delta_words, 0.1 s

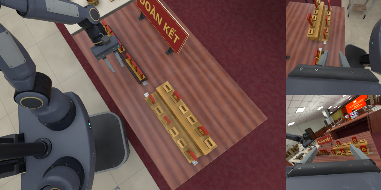R -50 593 -184, 47 7 88, 80 39 -45, 110. L -137 678 313, 36 77 -53, -83 0 -56, 36. Camera 894, -3 97 26, 100 3 0

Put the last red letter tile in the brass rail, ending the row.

done
